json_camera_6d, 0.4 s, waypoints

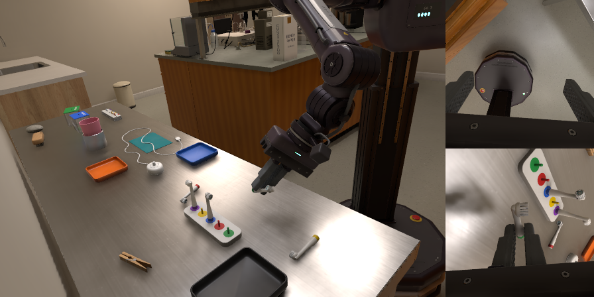R 80 78 613, -56 75 35, -82 -46 -34, 10. L 467 -177 508, 11 89 45, -99 6 14, 110. Camera 417, -11 -89 -45
{"right": {"position": [0.080, 0.078, 0.613], "rotation": [0.093, 0.479, -0.873, -0.822, -0.458, -0.339], "gripper": 0.010}, "left": {"position": [0.467, -0.177, 0.508], "rotation": [-0.097, 0.457, -0.884, -0.989, 0.057, 0.138], "gripper": 0.110}}

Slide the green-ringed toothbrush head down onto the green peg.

{"right": {"position": [0.050, 0.092, 0.582], "rotation": [-0.345, -0.101, -0.933, -0.735, -0.589, 0.336], "gripper": 0.000}, "left": {"position": [0.467, -0.177, 0.508], "rotation": [-0.097, 0.456, -0.885, -0.989, 0.056, 0.137], "gripper": 0.110}}
